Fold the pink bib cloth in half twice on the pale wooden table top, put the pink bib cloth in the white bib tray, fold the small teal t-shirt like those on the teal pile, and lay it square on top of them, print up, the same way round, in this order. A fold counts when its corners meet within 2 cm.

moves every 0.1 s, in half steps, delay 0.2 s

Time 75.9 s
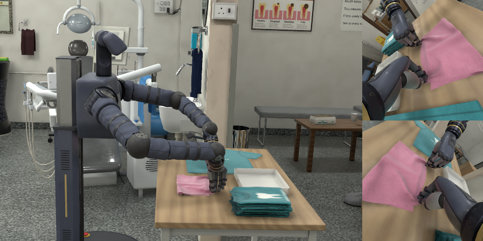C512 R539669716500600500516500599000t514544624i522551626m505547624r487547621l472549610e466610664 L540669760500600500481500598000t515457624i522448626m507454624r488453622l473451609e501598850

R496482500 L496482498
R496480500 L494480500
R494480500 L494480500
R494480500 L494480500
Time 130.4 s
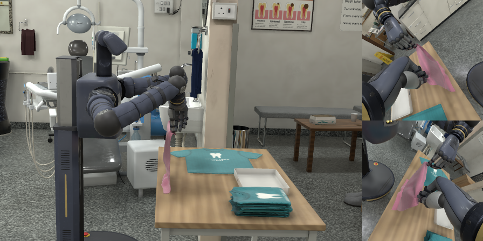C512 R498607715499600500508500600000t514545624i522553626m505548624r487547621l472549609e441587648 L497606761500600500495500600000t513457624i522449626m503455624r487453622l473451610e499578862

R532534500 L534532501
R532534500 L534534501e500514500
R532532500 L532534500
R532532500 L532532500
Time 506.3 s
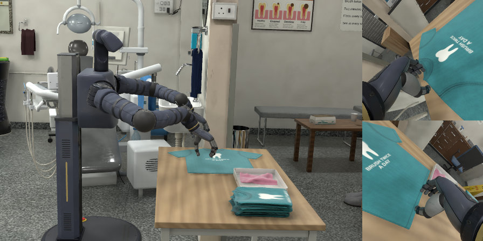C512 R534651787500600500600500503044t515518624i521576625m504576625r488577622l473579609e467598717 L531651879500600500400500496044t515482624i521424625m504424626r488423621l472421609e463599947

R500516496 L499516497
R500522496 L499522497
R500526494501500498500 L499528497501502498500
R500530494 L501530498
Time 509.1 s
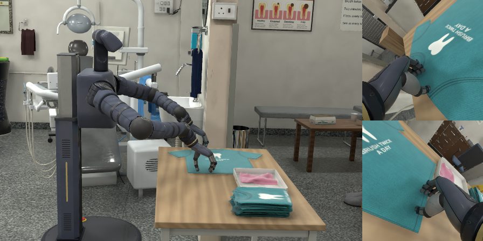C512 R534669785503600501600497503039t514519624i521573625m504574625r488573622l472575609e464606717 L531668878502600500400502497038t515480625i521427625m504428626r488427621l472425609e462607945

Rm500496500r500495500l500495500 Lm500506499r500505500l500505500
Rt501505500i500495500m500496500r500494500l500495500 Lt500496500i500504500r500505500l500505500
Rt500505500i500495500m500496500r500494500l500495500 Li500505500m500505500r500505500l500505500
Rt500505500i500495500m500496500r500494500l500495500 Lt500496500m500504500r500504500l500505500
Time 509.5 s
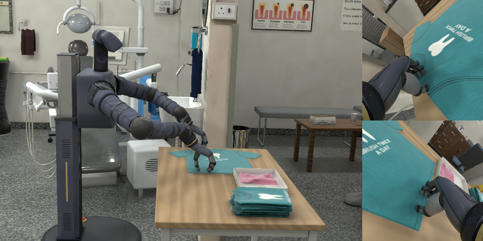C512 R534669785503600501600497503031t515522625i521568625m504569625r488567622l472570609e464606717 L531669878502600500400502497028t515476624i521432625m504434625r488432621l472430609e462607945

Rt500505500i500495500m500496500r500494500l500495500 Lt500495500i500505500m500504500r500505500l500505500
Rt500506500i500495500m500496500r500494500l500495500 Lt500495500i500505500m500504500r500505500l500505500
Rt500506500i500495500m500496501r500494500l500495500 Lt500495500i500505500m500504500r500505500l500505500
Rt500506500i500495500m500496501r500494500l500495500 Lt500495500i500505500m500504500r500505500l500505500
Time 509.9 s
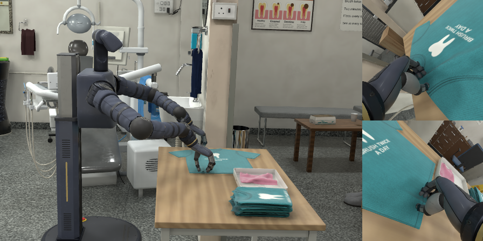C512 R534669785503600501600497503022t515526625i521562625m504564625r488560622l472563609e464606717 L531668878502600500400502497020t515473624i521437626m504439625r488438621l472437609e462607945

Rt500507500i500495500m500495500r500494500l500494500 Lt500495500i500506500m500504500r500505500l501505500
Rt500507500i500494500m500494500r500494500l500494500 Lt500494500i500506500m500504500r500505500l501505500
Rt500507500i500494500m500494500r500494500l500494500 Lt500494500i500506500m500504501r500505500l500505500
Rt501508499i500494499m500494499r500494499l501494500 Lt500494499i500507499m500504500r500505500l500505500
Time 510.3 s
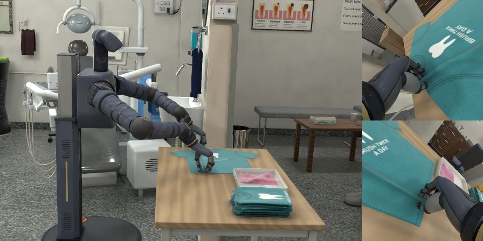C512 R534668785503600501600497503011t514532625i521556626m504559626r488553622l472557609e464606717 L531668878503600500400503497010t515468625i521443626m504444625r488444622l473443609e462607945

Rt501509499i500493499m500494499l501494500 Lt500494500i500507499m500505500r500505500l500505500
Rt500508499i500494499m500494500 L502506501500500500500t500494500i500507499m500506500r500505500l500505500
Rt500503499m500495500 Lt500499500r500504500
Rt500502499m500495500 Lt500495499i499504499m500502499
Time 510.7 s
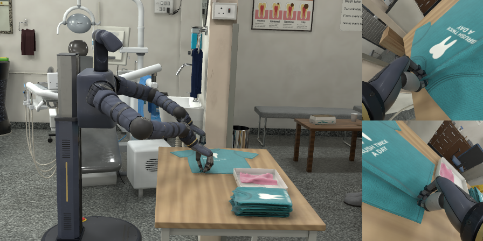C512 R534668785503600501600497503000t515537625i521551626m504552626r488547621l473550610e464606717 L531668878503600500400503497002t515465625i521448626m504448626r487450622l472449609e462607945

Rt501512496i499494497m500498498 L499508502t502480493i499510496m501506497
Rt502527490i498487494m500495496 Lt504466486i498516493m501509495
Rt505538482i498481491m501492495 Lt505458479i497522489m501512493
Rt505539480i498478490m501491495
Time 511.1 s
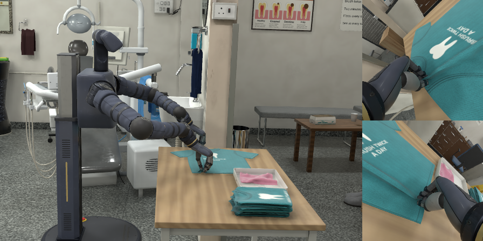C512 R534669785503600501600497503000t515538625i521551626m504550625r488547621l473549609e464606717 L531668878503600500400503497001t515465625i522449626m504448626r487453622l472451609e462607946

Lm502512494
hold
Rt505538479
Ri497478489
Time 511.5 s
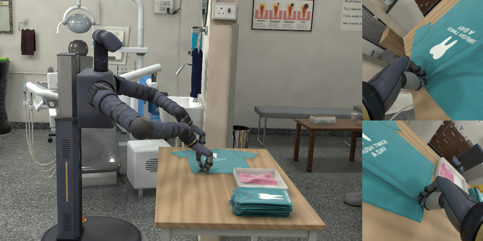C512 R534669785503600501600497503000t515539625i521551626m505551625r488547621l473549609e464606717 L531668878503600500400503497000t516463625i522448626m503449626r487453622l472451609e462607946

hold
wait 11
R500494500498500499500 L502496501501500498500
R500484500499500497500 L502486501
R501476498t505538480 L502476501499500497500
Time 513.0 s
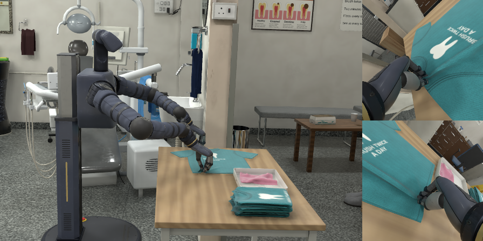C512 R534668785503600500600497503000t515540625i522551626m505550625r488547621l473549609e464605717 L531668878503600500400503497000t516463625i522448626m504448626r487453622l472451609e462607946

R501472498502500496500 L500472500500500496500m501513493
R500472500500500496500 L500472500500500496500
R502476501 L502476501
R502486501501500498500 L502486501501500498500i496524488
